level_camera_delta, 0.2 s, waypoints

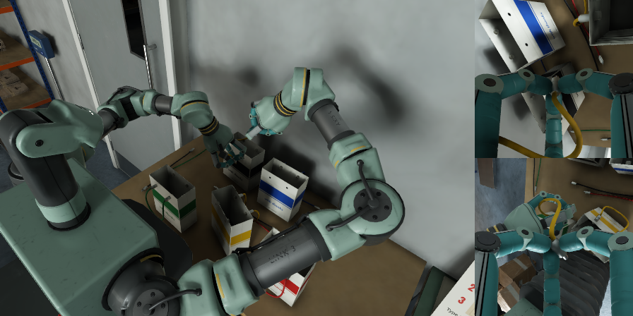R 77 504 662, -35 82 44, 35 56 -75, 9, tips 0 -12 131, 12 8 133, -11 3 131. L 30 666 708, 51 86 6, -60 40 -69, 7, tips 0 14 132, 9 -5 132, -8 -5 132. Base. Camera 1801, 4 68 73, 100 -6 0

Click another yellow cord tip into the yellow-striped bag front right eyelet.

R530550480498506498491t500503498i491494494m507500496 L490450510461473492501t500482487i479512480m523513478 B500500500
